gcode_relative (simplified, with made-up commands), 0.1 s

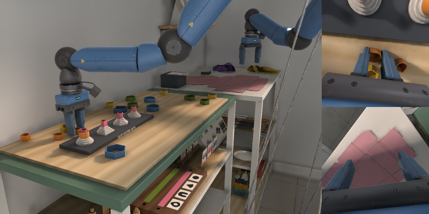R 591 -276 152, 0 0 -100, 0 100 0, 94. L 374 660 24, 0 0 -100, -51 86 0, 28. Base. Camera -490 789 335, 86 -43 -28, -45 -89 -2

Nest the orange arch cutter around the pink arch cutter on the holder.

T2 G91 G1 X-0.5 Y-0.6 Z-0.2 A0.0 B0.0 C0.0 S19.8
